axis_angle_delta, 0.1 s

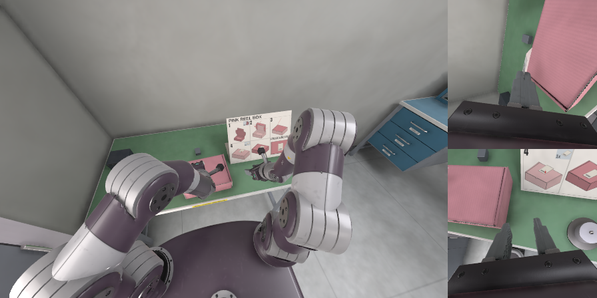R 382 -235 183, 59 20 -78, 33 -94 1, 40. L 434 25 220, 81 11 -58, -58 -6 -81, 0. Base. Head -12 50. Camera 16 -17 827, 63 -13 -77, -21 -98 0

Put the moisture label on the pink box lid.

right position: 0.0 0.0 0.0; rotation: 0.64 0.34 0.69 0.1
left position: 1.1 -4.1 -2.8; rotation: -0.12 0.03 -0.99 3.5; gripper: 0.0
head: 0.1 0.0
